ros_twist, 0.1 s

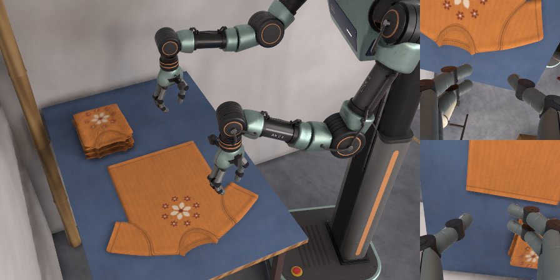R 615 -110 225, 0 0 -100, 87 49 0, 45, tips 0 -32 146, 12 31 146, -12 31 146. L 481 257 215, 0 0 -100, -87 -49 0, 45, tips 0 32 145, 12 -30 147, -12 -30 147. Base. Camera 647 1122 1201, -9 -72 -68, -99 13 0

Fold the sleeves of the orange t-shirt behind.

right_twist: {linear: {x: 0.008, y: 0.003, z: -0.019}, angular: {x: 0.00, y: 0.01, z: -0.32}}
right_gripper: {position: 0.046}
right_thumb: {thumb_x: 0.000, thumb_y: 0.000, thumb_z: 0.000}
right_index: {index_x: 0.000, index_y: 0.000, index_z: 0.000}
right_middle: {middle_x: 0.000, middle_y: 0.000, middle_z: 0.000}
left_twist: {linear: {x: 0.033, y: -0.004, z: -0.007}, angular: {x: 0.00, y: 0.00, z: -0.32}}
left_gripper: {position: 0.046}
left_thumb: {thumb_x: 0.000, thumb_y: 0.000, thumb_z: 0.000}
left_index: {index_x: 0.000, index_y: 0.000, index_z: 0.000}
left_middle: {middle_x: 0.000, middle_y: 0.000, middle_z: 0.000}
cmd_vel: {linear: {x: 0.000, y: 0.000}, angular: {z: 0.00}}
